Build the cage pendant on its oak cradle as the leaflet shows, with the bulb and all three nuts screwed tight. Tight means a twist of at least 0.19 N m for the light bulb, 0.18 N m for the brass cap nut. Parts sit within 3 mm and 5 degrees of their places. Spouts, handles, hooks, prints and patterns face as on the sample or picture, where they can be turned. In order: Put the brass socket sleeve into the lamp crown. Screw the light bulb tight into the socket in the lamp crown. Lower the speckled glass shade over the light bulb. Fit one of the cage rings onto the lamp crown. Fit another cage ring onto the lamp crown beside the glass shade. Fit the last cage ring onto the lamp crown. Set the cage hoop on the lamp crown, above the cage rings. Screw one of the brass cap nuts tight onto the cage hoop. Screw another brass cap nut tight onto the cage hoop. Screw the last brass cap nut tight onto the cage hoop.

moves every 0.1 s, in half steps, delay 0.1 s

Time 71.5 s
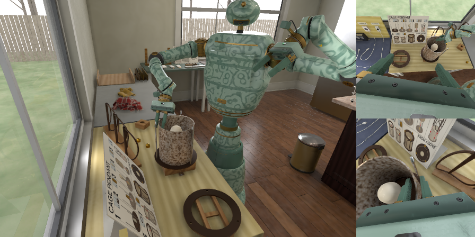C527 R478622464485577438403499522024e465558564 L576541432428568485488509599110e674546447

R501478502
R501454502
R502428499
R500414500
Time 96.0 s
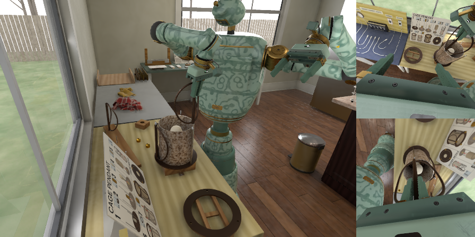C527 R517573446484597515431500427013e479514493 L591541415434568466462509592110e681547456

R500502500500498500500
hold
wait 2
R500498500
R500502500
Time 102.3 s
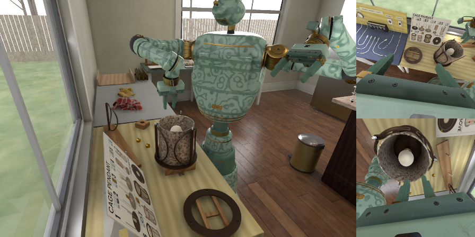C527 R485594467494598521404500471031e448530515 L591541416434568466462509592110e682546457

R407502563502530501500
R408506563502530501500
R410508562500530500500
R411508561500528500500
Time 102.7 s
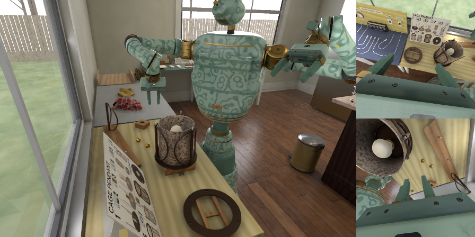C527 R469595479498598522400500490031e440531529 L591541416434568466462509592110e682546457

R410508562502528501500
R411510561501528503500
R411512561499530502500
R411514561500528500500
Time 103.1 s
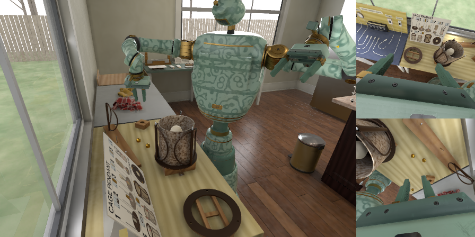C527 R450597492502598521401500511031e435534548 L591541416434568466462509592110e682546457

R410514560502528501500
R410516560502528501500
R412516559499530502500
R411518561499530502500
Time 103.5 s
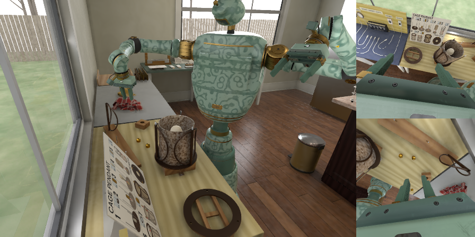C527 R431600505507598521405500532031e434537563 L591541416434568466462509592110e682546457

R412520559501528503500
R412522559502530501500
R413524557500530500500
R413524557499530502500
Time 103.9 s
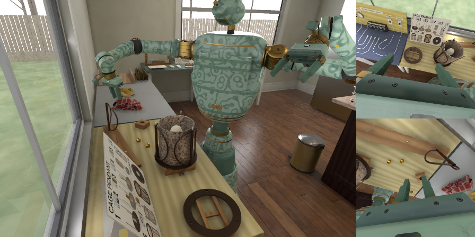C527 R412605517511598519415500552031e435540572 L591541416434568466462509592110e682546457

R412526559501532503500
R414530555501534503500
R419534551499534502500
R428536545499534502500
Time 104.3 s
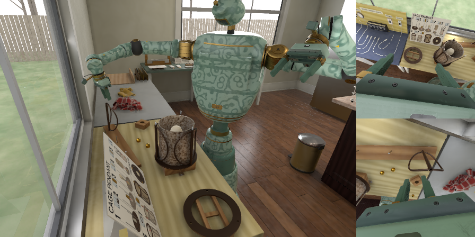C527 R394611530515598516430499571031e435541573 L591541416434568466462509592110e682546457

R451532531501528503500
R473524514501520503500
R488514504499512502500
R494508501499508502500
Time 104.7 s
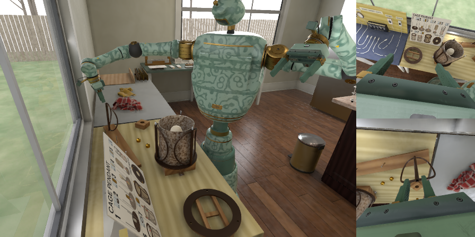C527 R385617536517598513444499583031e434544568 L591541416434568466462509592110e682546457

hold
hold
R500500500
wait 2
R503516502
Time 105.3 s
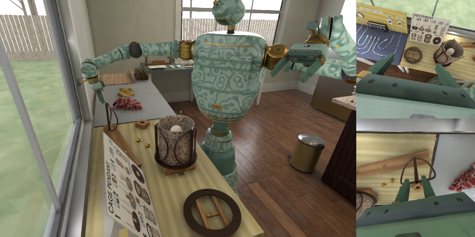C527 R385618536516598512446499584031e434545567 L591541416434568466462509592110e682546456

R507534504
R510544506
R510548506
R510550506
